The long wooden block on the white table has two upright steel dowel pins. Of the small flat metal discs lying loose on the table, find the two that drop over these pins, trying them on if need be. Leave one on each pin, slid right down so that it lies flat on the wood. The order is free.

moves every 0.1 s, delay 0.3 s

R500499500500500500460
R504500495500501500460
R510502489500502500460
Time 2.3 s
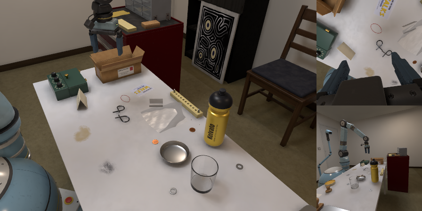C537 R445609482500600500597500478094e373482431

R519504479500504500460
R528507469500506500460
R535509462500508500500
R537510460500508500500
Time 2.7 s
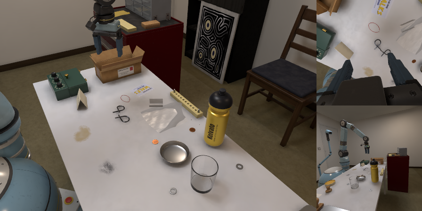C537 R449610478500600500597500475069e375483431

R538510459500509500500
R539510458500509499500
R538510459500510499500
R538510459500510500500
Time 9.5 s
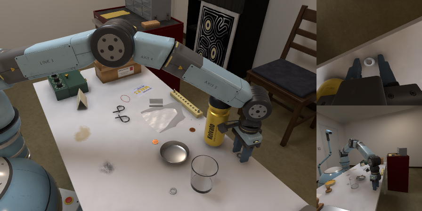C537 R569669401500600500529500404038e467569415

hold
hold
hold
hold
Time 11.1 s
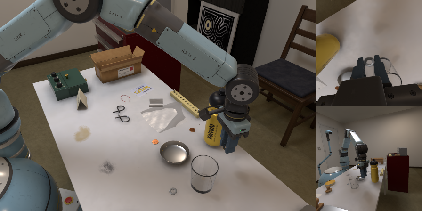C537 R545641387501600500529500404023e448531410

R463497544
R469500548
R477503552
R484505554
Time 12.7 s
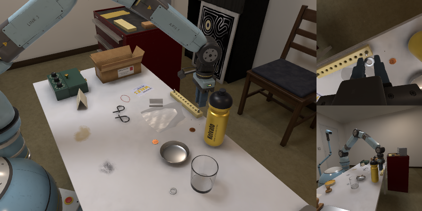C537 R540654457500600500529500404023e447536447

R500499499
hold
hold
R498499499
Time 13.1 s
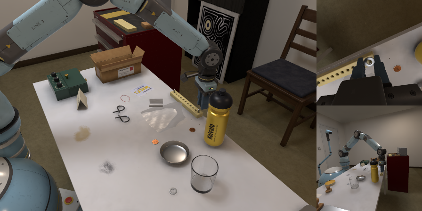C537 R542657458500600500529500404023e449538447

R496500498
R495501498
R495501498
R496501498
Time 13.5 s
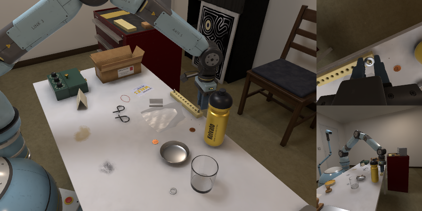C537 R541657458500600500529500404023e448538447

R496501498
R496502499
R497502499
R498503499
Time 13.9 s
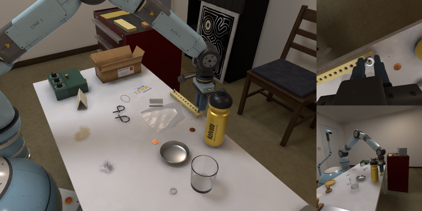C537 R539658457500600500529500404023e448536447

R499504499
R500504500
R500504500
R500504500
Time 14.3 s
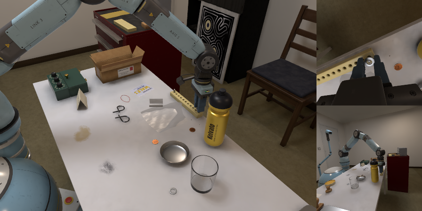C537 R538660457500600500529500404023e448537447

R500504499
R500504499
R500504499
R500503500
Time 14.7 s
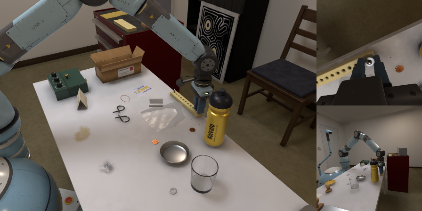C537 R538662457500600500529500404023e449538447

R500502500
R500503500
R500499500
hold
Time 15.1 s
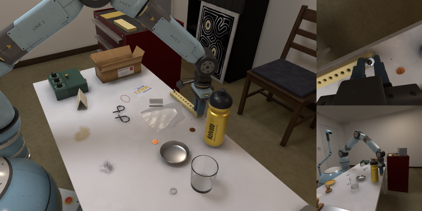C537 R538664457500600500529500404023e449539447

hold
hold
hold
hold
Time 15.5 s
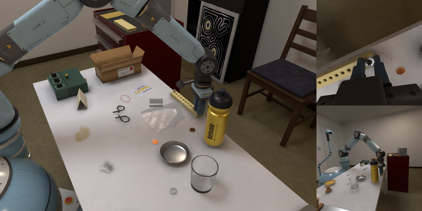C537 R538664457500600500529500404023e449539447

hold
R500498499
hold
hold
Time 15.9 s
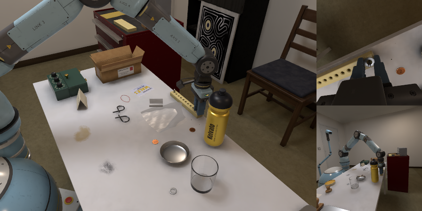C537 R538664457500600500529500404023e449539447

hold
R500498500500500500515
hold
hold
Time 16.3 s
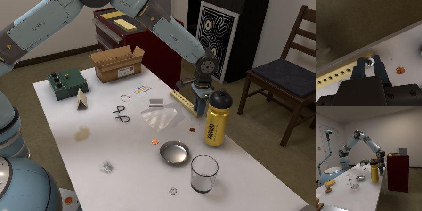C537 R538663457500600500529500404023e449539447

hold
hold
hold
hold
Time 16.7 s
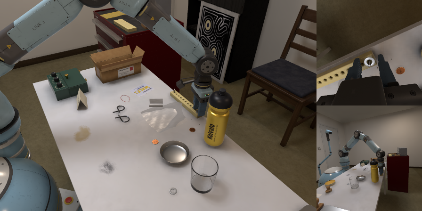C537 R538663457500600500529500404038e449539447

hold
R499490500
R498480498
R492471488
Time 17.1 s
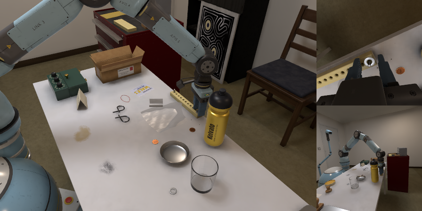C537 R538663457500600500529500404038e449539447

R485470475
R478476463
R473488456
R470496452
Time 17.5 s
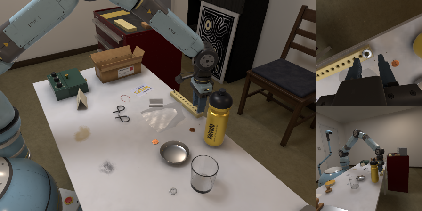C537 R536655454500600500529500404038e446534446

R470499451
R472500450
R474501449
R478501448
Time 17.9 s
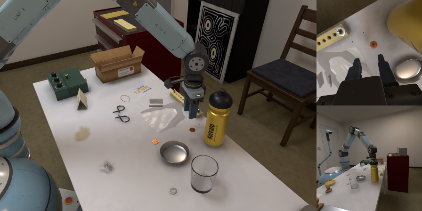C537 R523651432501600500529500404038e438520434

R481501447
R484501445
R486501444
R489501444
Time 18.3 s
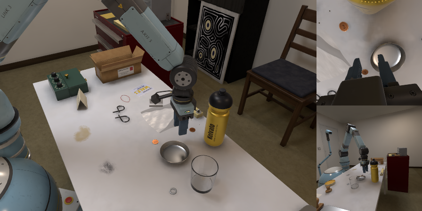C537 R515651414501600500529500404038e435516426

R492501444
R494504444
R494507446
R495516452
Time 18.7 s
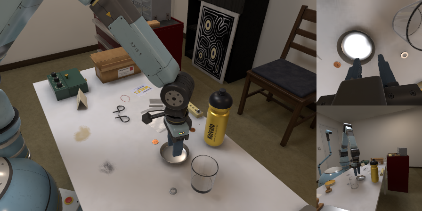C537 R509653387500600500529500404038e434515410

R496523462
R498524478
R499520492
R500511500
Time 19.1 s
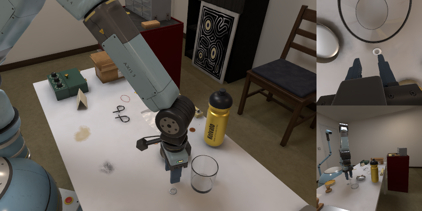C537 R507659367500600500529500404038e437520398

hold
hold
hold
R500499500
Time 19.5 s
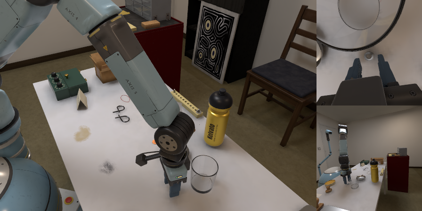C537 R507665365500600500529500404038e440523396

R499501500
R499503499
R499504499
R500504499
R499504500
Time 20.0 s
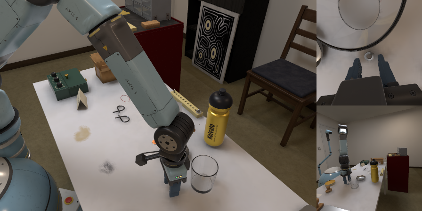C537 R507665365500600500529500404038e440523396

R499504500
R500504500
R500504499
R500503500
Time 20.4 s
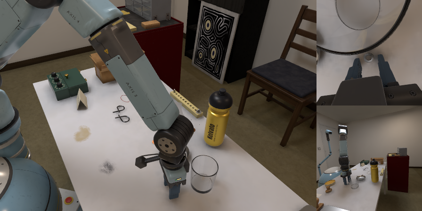C537 R506668365500600500529500404038e441525395

R500502500
R500499500
hold
hold
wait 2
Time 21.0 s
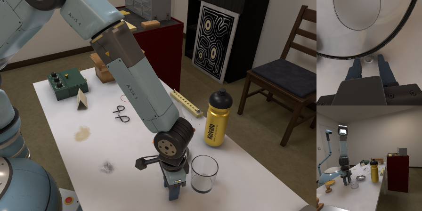C537 R506669365500600500529500404038e441525395

hold
hold
R500500500500500500462
hold
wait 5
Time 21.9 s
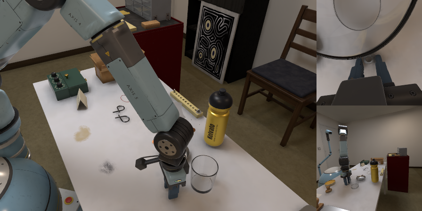C537 R507669365500600500529500404023e441525395

hold
R500490500
R500479502
R501470513
R502468527
R503473542
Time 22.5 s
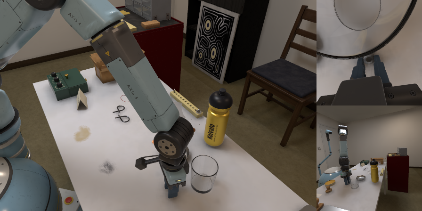C537 R507666365500600500529500404023e439523396

R504482551
R504490557
R504494557
R505496557
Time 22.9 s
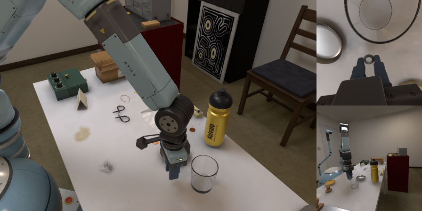C537 R507655378500600500529500404023e435516407

R505498557
R504498558
R504498558
R504498558
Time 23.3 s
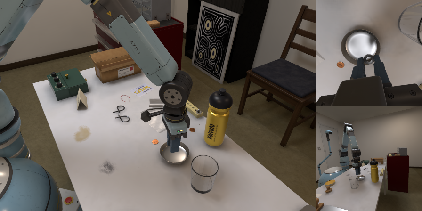C537 R509653402500600500529500404023e434514420

R504499557
R505499557
R505498557
R504498557
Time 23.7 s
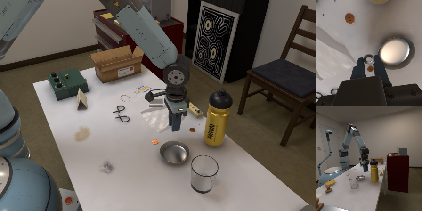C537 R511653427500600500529500404023e433515434

R504498557
R504499557
R505499558
R505499557
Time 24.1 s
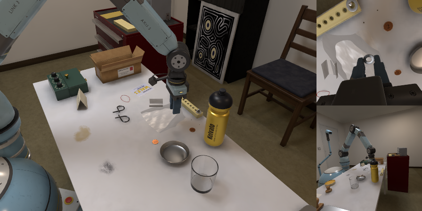C537 R513653451500600500529500404023e432518447

R504500557
R504501554
R503504550
R503507534
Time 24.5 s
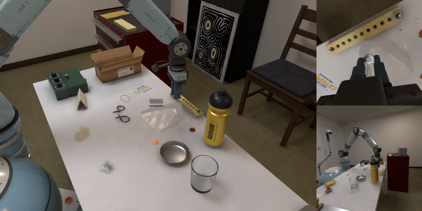C537 R515653476500600500529500404023e432522459

R501510518
R501506506
hold
hold
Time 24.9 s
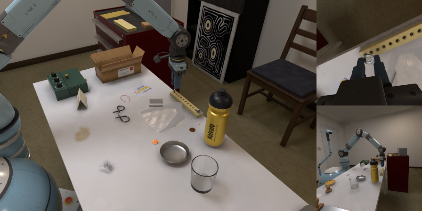C537 R516655493500600500529500404023e432527467

hold
R499499499
R497500498
R495501498
R495501498
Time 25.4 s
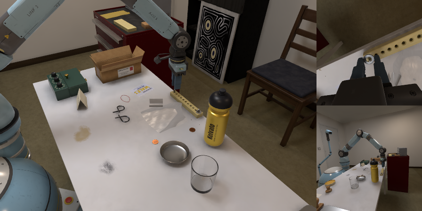C537 R516657495500600500529500404023e433529468

R495501498
R495502498
R496503498
R497504499
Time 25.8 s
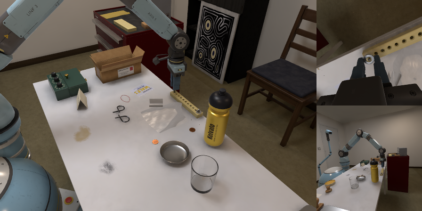C537 R514658494500600500529500404023e432528468

R499504499
R500504500
R500504500
R500505500
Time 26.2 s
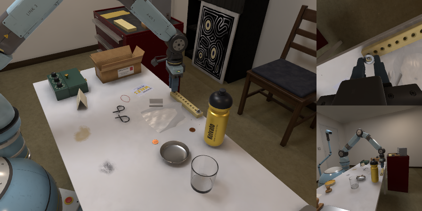C537 R513660493500600500529500404023e432528468

R500505499
R500504499
R500503500
R500503500
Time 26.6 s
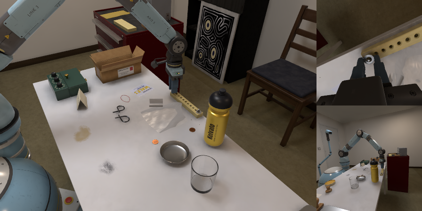C537 R513662493500600500529500404023e433530468

R500503499
R500499499
hold
hold
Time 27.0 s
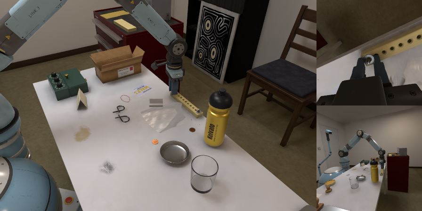C537 R513664494500600500529500404023e434530469

hold
hold
hold
R499498500
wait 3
R500498499500500500516
hold
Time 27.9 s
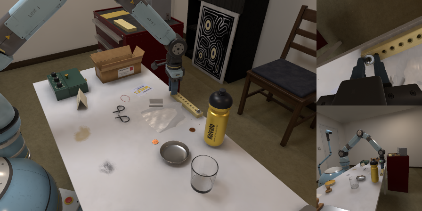C537 R513664493500600500529500404023e434530469

hold
hold
R500494500
R500485500
R499472499
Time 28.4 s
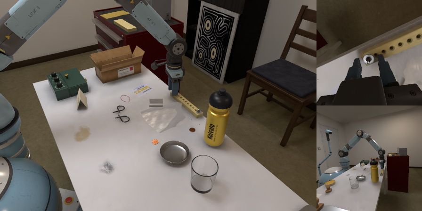C537 R513663493500600500529500404039e434530469

R497459498
R492453496
R485453493
R482462491
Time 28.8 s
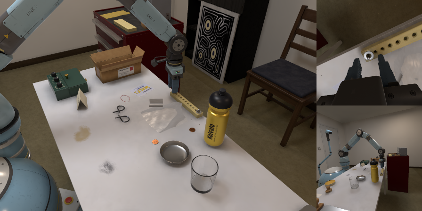C537 R513658493500600500529500404039e431527468

R484473493
R490485495
R495493498
R499498499
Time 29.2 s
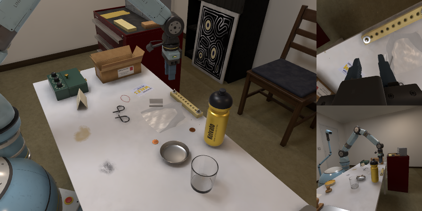C537 R507638490500600500529500404039e420513463

hold
hold
hold
hold
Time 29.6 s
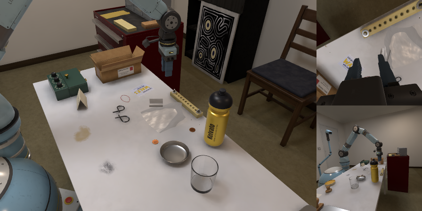C537 R505636490500600500529500404039e419512462

hold
hold
hold
hold
